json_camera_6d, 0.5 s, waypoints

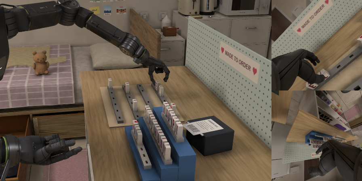R -133 121 754, 96 -27 2, 9 39 92, 29, tips 12 11 104, 12 68 105, 5 37 62, -9 34 56, -18 33 50. L 101 -44 1499, 17 90 40, -97 22 -10, 36, tips 12 -15 105, 20 -64 105, 5 -64 105, -8 -34 55, -18 -33 50. Base. Camera 627, 1 -92 -38
{"right": {"position": [-0.133, 0.121, 0.754], "rotation": [0.261, 0.879, -0.399, 0.088, 0.389, 0.917], "gripper": 0.029, "thumb": [0.012, 0.011, 0.104], "index": [0.012, 0.068, 0.105], "middle": [0.005, 0.037, 0.062], "ring": [-0.009, 0.034, 0.056], "little": [-0.018, 0.033, 0.050]}, "left": {"position": [0.101, -0.044, 1.499], "rotation": [0.177, 0.376, -0.910, -0.970, 0.223, -0.096], "gripper": 0.036, "thumb": [0.012, -0.015, 0.105], "index": [0.020, -0.064, 0.105], "middle": [0.005, -0.064, 0.105], "ring": [-0.008, -0.034, 0.055], "little": [-0.018, -0.033, 0.050]}, "base": [0.000, 0.000, 0.000]}

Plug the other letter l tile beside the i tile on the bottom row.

{"right": {"position": [-0.134, 0.121, 0.754], "rotation": [0.262, 0.880, -0.397, 0.088, 0.388, 0.917], "gripper": 0.029, "thumb": [0.012, 0.011, 0.104], "index": [0.013, 0.068, 0.105], "middle": [0.005, 0.037, 0.062], "ring": [-0.009, 0.034, 0.055], "little": [-0.018, 0.033, 0.050]}, "left": {"position": [0.113, -0.038, 1.522], "rotation": [0.177, 0.377, -0.909, -0.967, 0.238, -0.089], "gripper": 0.036, "thumb": [0.012, -0.015, 0.105], "index": [0.020, -0.064, 0.105], "middle": [0.005, -0.064, 0.105], "ring": [-0.008, -0.035, 0.055], "little": [-0.018, -0.033, 0.050]}, "base": [0.000, 0.000, 0.000]}
